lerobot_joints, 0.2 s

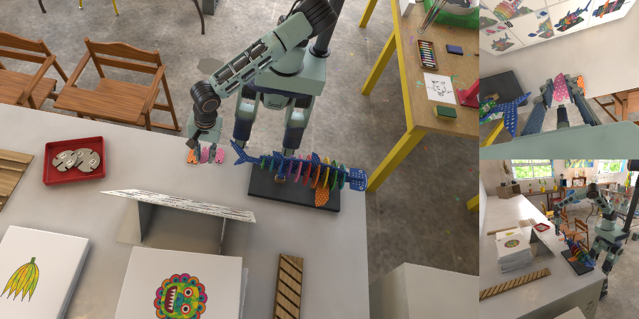R joints -10 44 -52 97 40 58 -55, 496 -225 136, 1 0 -100, -1 -100 0, 29. Torso joints 425. Base. Camera 1120 -94 1100, -55 -1 -83, -15 98 9
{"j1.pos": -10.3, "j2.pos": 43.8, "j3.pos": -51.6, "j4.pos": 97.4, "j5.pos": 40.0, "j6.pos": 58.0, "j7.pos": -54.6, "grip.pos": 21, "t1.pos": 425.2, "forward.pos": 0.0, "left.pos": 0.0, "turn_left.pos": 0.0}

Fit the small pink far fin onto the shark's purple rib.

{"j1.pos": -14.7, "j2.pos": 39.8, "j3.pos": -56.3, "j4.pos": 95.0, "j5.pos": 36.1, "j6.pos": 64.8, "j7.pos": -50.6, "grip.pos": 13, "t1.pos": 425.0, "forward.pos": 0.0, "left.pos": -0.2, "turn_left.pos": 0.0}
